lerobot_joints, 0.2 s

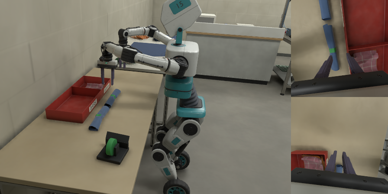R joints 111 32 -100 90 107 -90 -26, 491 -147 165, 1 0 -100, -99 12 -1, 22. L joints 106 22 -104 78 106 -86 -37, 531 114 122, 0 0 -100, 100 0 0, 56. Torso joints 294. Base. Camera 41 1673 770, 13 -90 -42, -99 -16 5
{"right_j1.pos": 111.0, "right_j2.pos": 31.7, "right_j3.pos": -100.5, "right_j4.pos": 90.1, "right_j5.pos": 107.0, "right_j6.pos": -90.5, "right_j7.pos": -26.2, "right_grip.pos": 17, "left_j1.pos": 106.3, "left_j2.pos": 22.2, "left_j3.pos": -104.1, "left_j4.pos": 77.5, "left_j5.pos": 106.1, "left_j6.pos": -85.8, "left_j7.pos": -37.0, "left_grip.pos": 43, "t1.pos": 293.7, "forward.pos": 0.0, "left.pos": 0.0, "turn_left.pos": 0.0}

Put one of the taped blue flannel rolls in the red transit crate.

{"right_j1.pos": 112.7, "right_j2.pos": 38.5, "right_j3.pos": -100.1, "right_j4.pos": 98.1, "right_j5.pos": 107.9, "right_j6.pos": -91.9, "right_j7.pos": -21.7, "right_grip.pos": 17, "left_j1.pos": 106.1, "left_j2.pos": 24.6, "left_j3.pos": -105.0, "left_j4.pos": 82.5, "left_j5.pos": 105.6, "left_j6.pos": -84.0, "left_j7.pos": -34.7, "left_grip.pos": 43, "t1.pos": 293.4, "forward.pos": -0.1, "left.pos": 0.0, "turn_left.pos": 0.0}
